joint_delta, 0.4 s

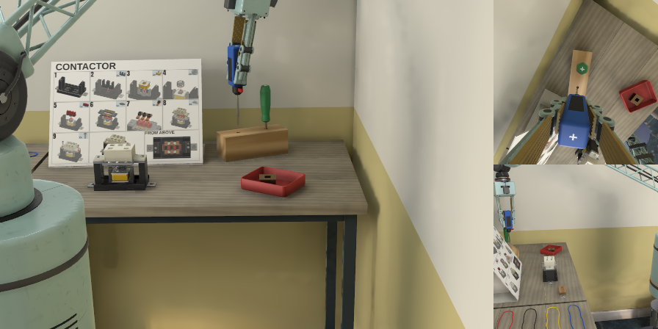R joints 75 59 52 8 76 -141, 336 -950 237, 9 14 -99, -90 44 -2, 41. Torso joints 167. Base. Camera -1022 542 637, 63 -71 -31, -75 -66 -2

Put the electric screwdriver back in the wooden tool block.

R501512518501471495484 B500500500
